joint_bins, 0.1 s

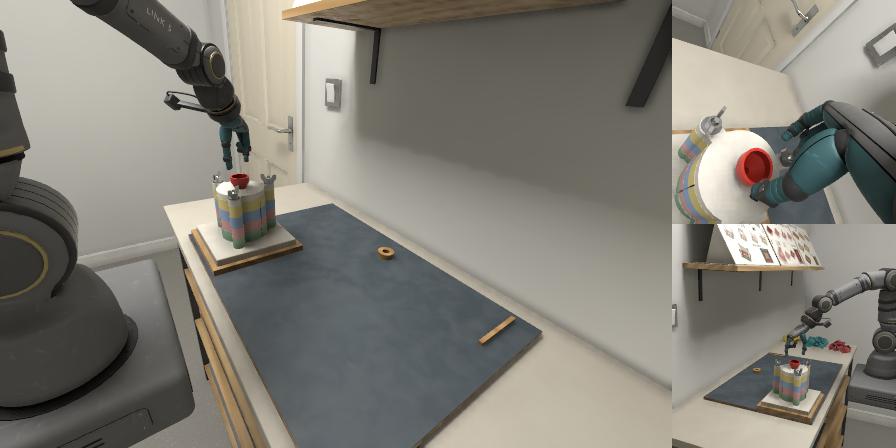R joints -2 -1 39 116 1 28 0, 378 292 224, -1 0 -100, 76 65 0, 37, tips 13 5 105, 13 74 106, 5 36 62. Torso joints 571. Base. Camera 169 -379 409, 53 72 -45, 82 -57 5

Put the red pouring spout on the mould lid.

128 125 127 120 131 139 126 119 128 128 128 128 128 128 128 128 128 128 128 128 128
